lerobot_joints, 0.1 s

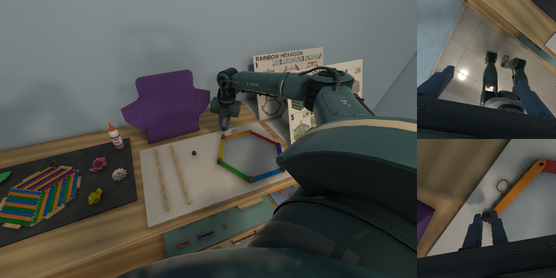R joints 77 66 -88 72 -92 79 -114, 487 -489 65, 0 1 -100, -86 -51 -1, 16. L joints -13 127 45 132 -45 85 -121, 275 220 332, 0 0 -100, 0 -100 0, 110. Torso joints 409. Base. Head -41 42. Camera 92 -55 524, 56 -49 -67, -66 -75 0
{"right_j1.pos": 76.9, "right_j2.pos": 65.8, "right_j3.pos": -88.0, "right_j4.pos": 72.0, "right_j5.pos": -91.5, "right_j6.pos": 78.6, "right_j7.pos": -114.4, "right_grip.pos": 14, "left_j1.pos": -13.0, "left_j2.pos": 126.6, "left_j3.pos": 45.5, "left_j4.pos": 131.8, "left_j5.pos": -45.3, "left_j6.pos": 84.8, "left_j7.pos": -121.2, "left_grip.pos": 100, "t1.pos": 409.5, "forward.pos": 0.0, "left.pos": 0.0, "turn_left.pos": 0.0, "pan.pos": -41.3, "tilt.pos": 42.2}

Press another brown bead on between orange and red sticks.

{"right_j1.pos": 75.5, "right_j2.pos": 70.7, "right_j3.pos": -87.2, "right_j4.pos": 69.5, "right_j5.pos": -90.1, "right_j6.pos": 77.9, "right_j7.pos": -117.5, "right_grip.pos": 0, "left_j1.pos": -13.0, "left_j2.pos": 126.7, "left_j3.pos": 45.5, "left_j4.pos": 131.8, "left_j5.pos": -45.3, "left_j6.pos": 84.8, "left_j7.pos": -121.2, "left_grip.pos": 100, "t1.pos": 409.5, "forward.pos": -0.1, "left.pos": 0.0, "turn_left.pos": 0.0, "pan.pos": -41.3, "tilt.pos": 42.2}
